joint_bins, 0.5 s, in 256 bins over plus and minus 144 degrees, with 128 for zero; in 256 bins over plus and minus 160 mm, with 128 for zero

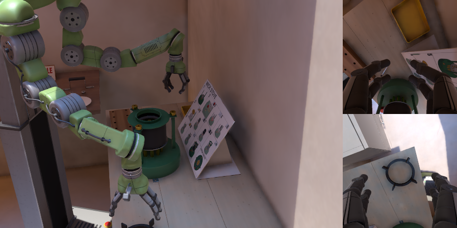R joints 28 19 53 24 141 117 -74, 552 -451 155, 0 0 -100, -99 -12 0, 126, tips 19 -74 146, 18 74 146, -18 74 146, -18 -74 147. L joints 18 -10 74 48 121 147 -85, 497 332 221, 1 0 -100, 99 -13 1, 40, tips 19 28 146, 18 -28 147, -18 -28 146, -18 28 146. Torso joints 807. Base. Camera 919 -1347 1034, -23 85 -48, 97 25 -2

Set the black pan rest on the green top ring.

126 130 117 129 134 116 134 255 128 128 128 128 128 128 128 128 128 128 128 128 128 128 128 128 128 128 128 81 128 128 128 128 128 128 128 128 128 128 128 128 128 128 128 128
